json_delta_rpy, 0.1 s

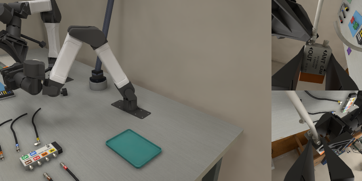R 348 -73 215, 43 51 -75, -28 86 42, 21. L 374 -57 195, 11 -99 11, -1 -12 -99, 44. Camera 690 890 495, -68 -60 -42, -66 75 0

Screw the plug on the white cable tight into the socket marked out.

{"right": {"position": {"x": -0.5, "y": 0.3, "z": -0.7}, "rotation": {"roll": -11.5, "pitch": -3.8, "yaw": 0.5}}, "left": {"position": {"x": -0.5, "y": 0.0, "z": -0.1}, "grip": 0.46}}
